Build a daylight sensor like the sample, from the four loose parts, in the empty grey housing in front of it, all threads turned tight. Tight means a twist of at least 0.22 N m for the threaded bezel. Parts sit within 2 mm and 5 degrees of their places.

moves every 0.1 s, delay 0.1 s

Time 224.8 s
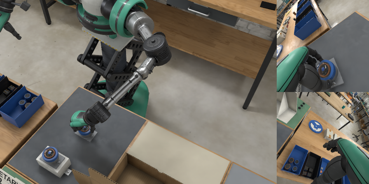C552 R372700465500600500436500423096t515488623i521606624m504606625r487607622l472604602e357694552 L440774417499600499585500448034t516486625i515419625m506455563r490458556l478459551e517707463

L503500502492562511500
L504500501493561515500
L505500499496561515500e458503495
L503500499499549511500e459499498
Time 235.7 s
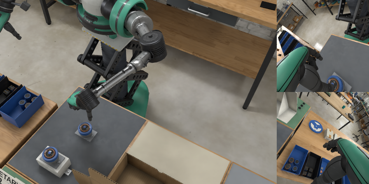C552 R373700465500600500436500423096t515488623i521606624m504606625r487607622l472604602e357694552 L442754428498600498557499418049t515497625i515409626m506457573r490460563l478460556e515702463

L502486513m500500501r500500502l500500502
Lr500500502l500500502
L500500500501500500500
hold
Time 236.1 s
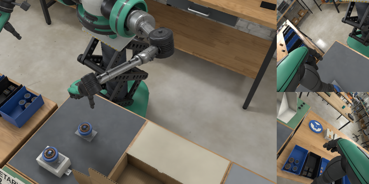C552 R372700465500600500436500423096t515488623i521606624m504606625r487607622l472604602e357694552 L443747435500600499564499423049t515497625i515409626m506457574r490460565l478460559e521701466

hold
hold
hold
hold
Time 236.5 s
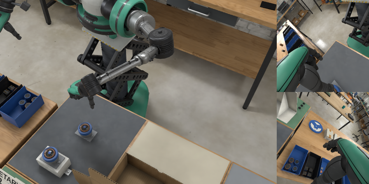C552 R372700465500600500436500423096t515488623i521606624m504606625r487607622l472604602e357694552 L443747435500600500564500423049t515497625i515409626m506457574r490460566l478460559e521701466

hold
hold
hold
hold
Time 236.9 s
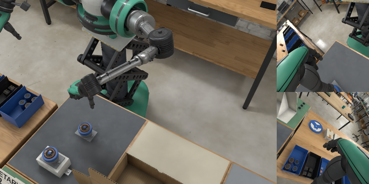C552 R372700465500600500436500423096t515488623i521606624m504606625r487607622l472604602e357694552 L443747435500600500564500423049t515497625i515409626m506457574r490460566l478460559e521701466

done
